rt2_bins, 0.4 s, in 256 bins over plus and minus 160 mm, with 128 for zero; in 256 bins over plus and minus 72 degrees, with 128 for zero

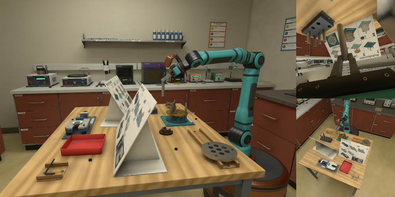R 660 263 1113, 81 -9 -58, 10 99 -1, 18. Base. Camera 587 1414 1262, 15 -96 -23, -99 -15 0

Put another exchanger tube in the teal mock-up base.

0 80 165 110 128 126 131 235 128 128 128
